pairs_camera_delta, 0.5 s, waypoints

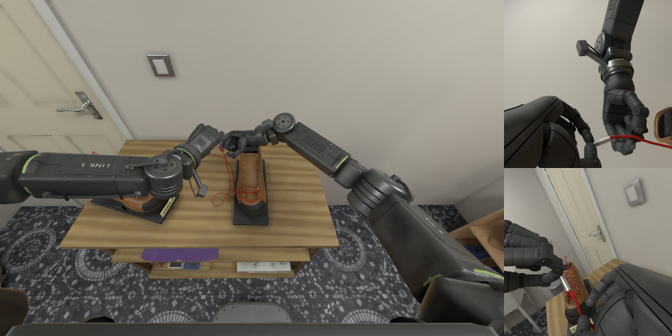R -87 -43 574, -65 76 -8, -70 -55 45, 6, tips 15 26 90, 15 53 92, 5 36 62, -8 34 55, -18 33 50. L -109 -78 535, -6 -18 98, -67 74 10, 0, tips 15 -32 91, 17 -44 92, 5 -37 54, -9 -35 48, -18 -34 44. Base. Head 0 50. Camera 714, 0 -64 -77

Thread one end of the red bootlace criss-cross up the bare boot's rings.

R: position x=-2 y=+6 z=-1 rotation rx=+0.0 ry=+0.0 rz=-0.1 grip=-1 thumb thumb_x=+0 thumb_y=+1 thumb_z=+0 index index_x=+0 index_y=-2 index_z=+0 middle middle_x=+0 middle_y=+0 middle_z=+0 little little_x=+0 little_y=+0 little_z=+0 | L: position x=+0 y=+0 z=+0 thumb thumb_x=+1 thumb_y=-4 thumb_z=-3 index index_x=+0 index_y=+5 index_z=-3 middle middle_x=+0 middle_y=+0 middle_z=+0 ring ring_x=+0 ring_y=+0 ring_z=+0 little little_x=+0 little_y=+0 little_z=+0 | base forward=+0 left=+0 turn_left=+0.0 | head pan=-0.1 tilt=+0.0
